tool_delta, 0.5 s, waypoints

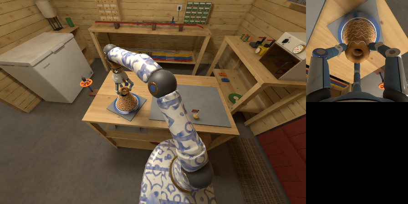R -194 499 483, 1 100 0, -99 1 -11, 62, tips 0 -37 146, 35 20 146, -34 20 147. Base. Head 6 53. Camera 1528, 0 80 60, 100 0 0

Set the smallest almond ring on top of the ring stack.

R499509508499499500486t500507498i491494498m507495498 B500500500 E500500
